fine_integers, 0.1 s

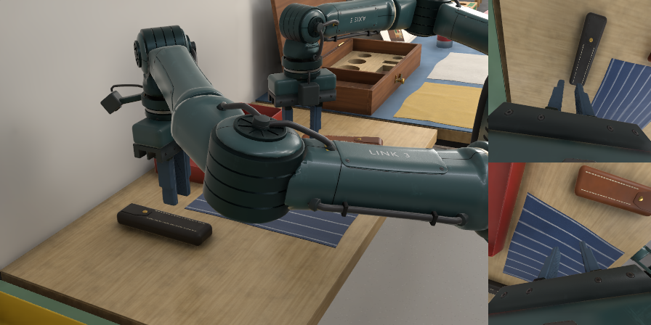R 467 -88 68, 0 1 -100, -72 -69 -1, 38. L 529 218 94, -1 1 -100, -1 -100 -1, 22. Base. Camera 48 859 513, 45 -78 -43, -88 -48 -4
46747,-8764,6795,-28789,12313,71,3772,52907,21850,9368,-31357,108,117,2166,0,0,0

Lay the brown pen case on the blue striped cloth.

46760,-8692,6782,-28827,12283,64,3772,52958,22036,9288,-31383,110,128,2166,3,12,1
